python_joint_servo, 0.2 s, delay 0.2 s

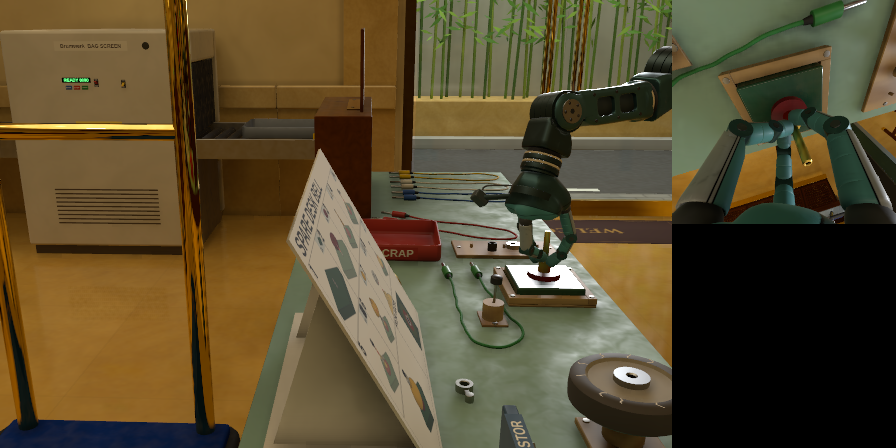R joints 23 46 41 11 -63 156, 580 -203 942, -24 2 -97, -97 2 24, 6, tips 0 3 143, 13 8 152, -14 8 151. Torso joints 813. Base. Camera 1565 260 1323, -69 -66 -29, -69 73 0
arm.servo_j([0.399, 0.797, 0.715, 0.193, -1.093, 2.715])
arm.gripper.move(0.006)
arm.move_thumb(0.000, 0.003, 0.143)
arm.move_index(0.013, 0.008, 0.152)
arm.move_middle(-0.014, 0.008, 0.151)
torso.move(0.813)
base.move(0.000, 0.000, 0.000)

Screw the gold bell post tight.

arm.servo_j([0.397, 0.753, 0.798, 0.165, -1.159, 2.721])
arm.gripper.move(0.002)
arm.move_thumb(0.000, -0.016, 0.151)
arm.move_index(0.012, 0.007, 0.150)
arm.move_middle(-0.012, 0.007, 0.150)
